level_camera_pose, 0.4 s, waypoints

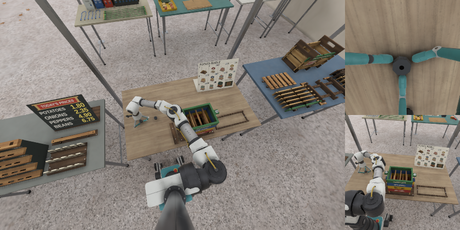R -309 1067 435, 0 100 0, 36 0 93, 41, tips 0 -26 167, 23 13 168, -23 14 168. Base. Camera 1052, 0 90 44, 100 0 0
R423767359500600500536500593041t500500500i500500500m500500500 B500500500

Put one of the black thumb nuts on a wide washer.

R423767359500600500536500593030t500505500i494497500m505496500
